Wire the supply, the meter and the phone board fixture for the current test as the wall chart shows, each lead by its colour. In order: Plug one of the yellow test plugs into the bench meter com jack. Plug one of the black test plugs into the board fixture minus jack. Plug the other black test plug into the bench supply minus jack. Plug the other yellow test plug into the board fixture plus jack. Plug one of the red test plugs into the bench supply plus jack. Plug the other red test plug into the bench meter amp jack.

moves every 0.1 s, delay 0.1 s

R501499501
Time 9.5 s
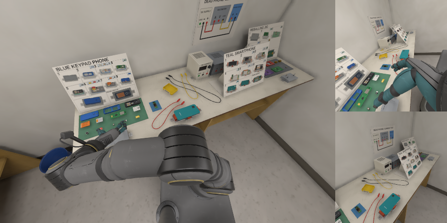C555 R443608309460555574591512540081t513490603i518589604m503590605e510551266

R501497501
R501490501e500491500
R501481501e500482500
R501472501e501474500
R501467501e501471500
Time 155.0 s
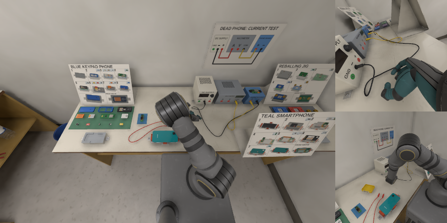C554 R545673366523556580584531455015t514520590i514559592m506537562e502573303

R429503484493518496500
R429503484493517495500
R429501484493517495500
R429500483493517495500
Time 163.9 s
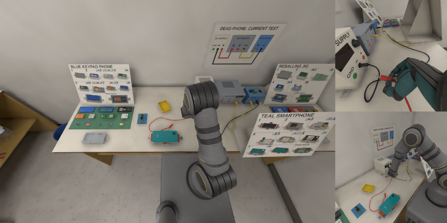C554 R556672371504568573591528468002t514527591i516545592m505537553e523565308

R561508520502478508500
R555509524502481507500
R545509528502486506500
R531508528502491504500
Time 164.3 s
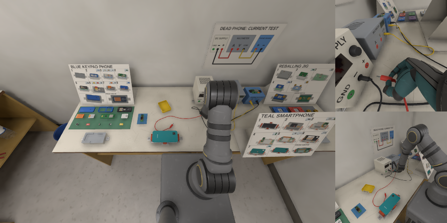C554 R573674377482567572593536490002t514527590i516545592m505537553e538566311

R518506525502495502500
R509504520
R503501514
R502500508t503515491i504483487
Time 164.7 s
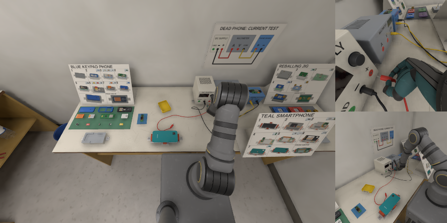C554 R579676384476565572592538496002t514527591i516545592m505537553e548570314

R501500505t502511494i503487491m500501499
Rt501508495i502489493
hold
Rt501508496
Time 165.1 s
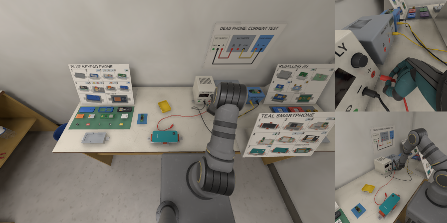C554 R579676386476565572592538496003t515526591i516545592m505538552e548571315

hold
hold
R502500503497501500500
R503500506496501501500
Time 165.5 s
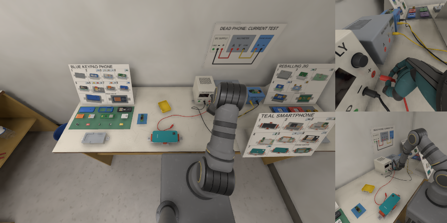C554 R579677386476565572592538496003t515526591i517545592m505538552e548571315

R502500508496501501500
R502499509
R501499508
R500499507
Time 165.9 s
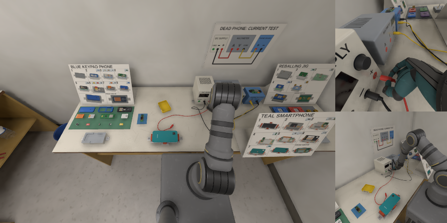C554 R580677388477567570592539494003t515526591i517545592m505538552e545572316

R500500505
hold
Rt502510495i502488492m500500501
Rt502512493i502486490
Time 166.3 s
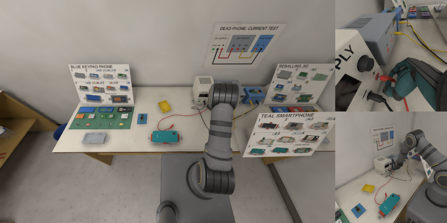C554 R580677390477567570592539493003t515526591i517545592m505538552e544573317

Rt503514492i503485489
Rt503516491i504483487
Rt503518490i505482486
Rt503520488i505480483
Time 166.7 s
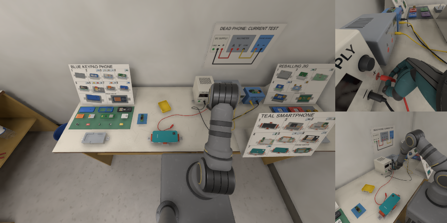C554 R580677390477567570592539494003t515526590i516545592m505538553e544573317

hold
R500500503499502500500
R500501505498503500500
R500501507497505500500
R499500508497506499500
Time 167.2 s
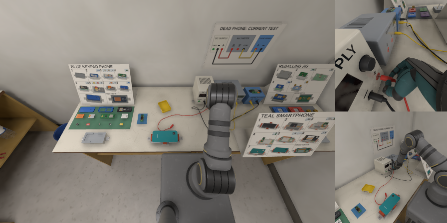C554 R580677390478568570592539491003t515526590i516545592m505538553e543573317

R499499509498506499500
R499499509
R499499510499503500500
R500499511
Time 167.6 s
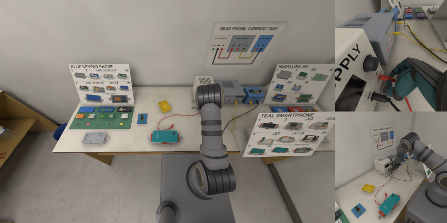C555 R582674393480570569592538488003t514527590i516545592m505538553e539574320

hold
hold
R501501506501499500500
R502501504501498500500
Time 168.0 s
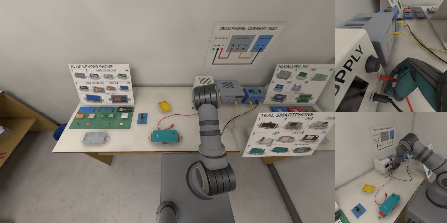C555 R582674394481570568592538487002t513527590i516546592m505538553e536575321

R502501503501498500500
R502501502
R502501503
R502501505
